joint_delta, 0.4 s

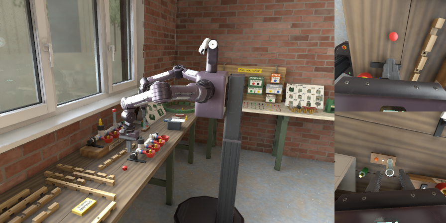R joints 103 23 -124 63 -68 23 117, 612 -221 136, 0 0 -100, -24 97 0, 44. L joints 107 63 -125 100 -69 4 34, 459 359 101, 0 0 -100, 100 -2 0, 0. Torso joints 733. Base. Camera -128 1502 692, 29 -92 -27, -95 -30 2

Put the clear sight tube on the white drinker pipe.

R462492499476524487496460 L500500500501500500500500 B500500500
